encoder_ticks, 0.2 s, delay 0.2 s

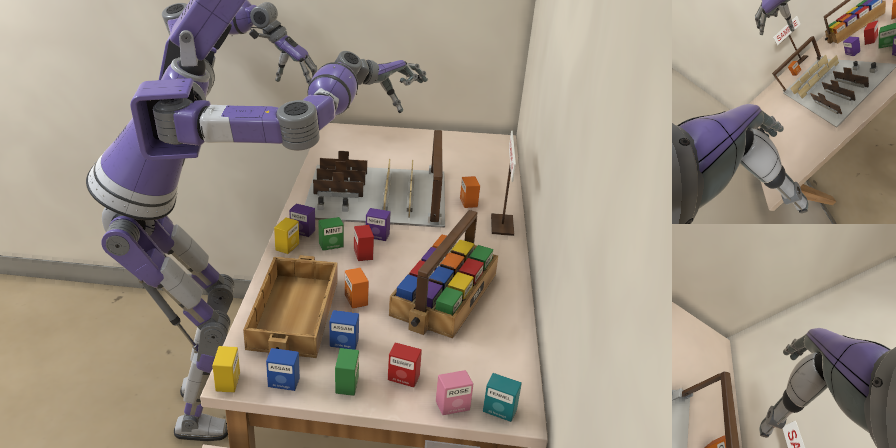R joints 118 21 -82 91 31 -55 35, 673 53 301, 68 -6 -73, 58 66 48, 96, tips 15 -12 123, 24 105 124, 6 106 125, -10 40 66. L joints 98 112 -59 131 106 -60 -2, 343 362 225, 0 0 -100, -92 39 0, 96, tips 15 12 123, 21 -106 124, 4 -106 125, -13 -107 122. Torso joints 434. Base. Camera 403 -1852 1064, 3 85 -53, 100 -3 0
3396,2282,1111,3080,2402,1425,2451,96,15,-12,123,24,105,124,6,106,125,-10,40,66,3166,3328,1372,3535,3251,1368,2020,96,15,12,123,21,-106,124,4,-106,125,-13,-107,122,434,0,0,2048

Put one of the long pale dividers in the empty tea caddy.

3458,2219,1059,2999,2631,1232,2705,96,15,-12,123,23,106,124,6,106,125,-10,40,66,3168,3329,1376,3534,3256,1365,2020,96,15,12,123,21,-106,124,4,-106,125,-13,-107,122,432,0,0,2048
